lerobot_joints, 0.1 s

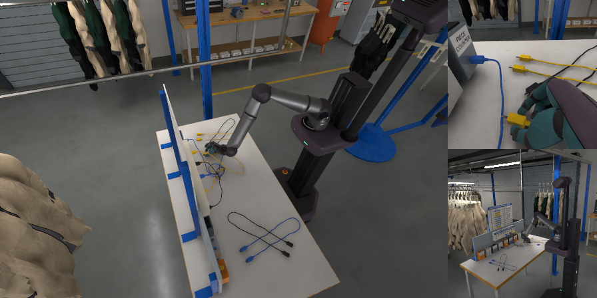R joints 15 71 17 82 76 -54 13, 659 -178 15, 59 -16 -79, -26 -97 0, 8, tips 15 30 124, 15 63 125, 6 44 74, -10 40 66, -22 40 59. Torso joints 764. Base. Camera 863 679 1087, -23 -61 -76, -94 34 1
{"j1.pos": 15.4, "j2.pos": 71.5, "j3.pos": 16.6, "j4.pos": 82.1, "j5.pos": 76.3, "j6.pos": -54.1, "j7.pos": 13.3, "grip.pos": 8, "thumb_x.pos": 15.3, "thumb_y.pos": 30.4, "thumb_z.pos": 124.1, "index_x.pos": 15.5, "index_y.pos": 63.0, "index_z.pos": 125.3, "middle_x.pos": 6.4, "middle_y.pos": 43.8, "middle_z.pos": 73.9, "ring_x.pos": -9.9, "ring_y.pos": 40.5, "ring_z.pos": 66.0, "little_x.pos": -21.8, "little_y.pos": 39.6, "little_z.pos": 59.2, "t1.pos": 763.5, "forward.pos": 0.0, "left.pos": 0.0, "turn_left.pos": 0.0}

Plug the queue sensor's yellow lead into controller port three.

{"j1.pos": 15.4, "j2.pos": 71.5, "j3.pos": 16.5, "j4.pos": 82.1, "j5.pos": 76.1, "j6.pos": -54.0, "j7.pos": 13.5, "grip.pos": 4, "thumb_x.pos": 14.3, "thumb_y.pos": 33.4, "thumb_z.pos": 124.0, "index_x.pos": 15.5, "index_y.pos": 59.0, "index_z.pos": 125.3, "middle_x.pos": 6.3, "middle_y.pos": 43.7, "middle_z.pos": 73.8, "ring_x.pos": -9.9, "ring_y.pos": 40.5, "ring_z.pos": 66.1, "little_x.pos": -21.6, "little_y.pos": 39.6, "little_z.pos": 59.3, "t1.pos": 763.5, "forward.pos": 0.1, "left.pos": 0.0, "turn_left.pos": 0.0}
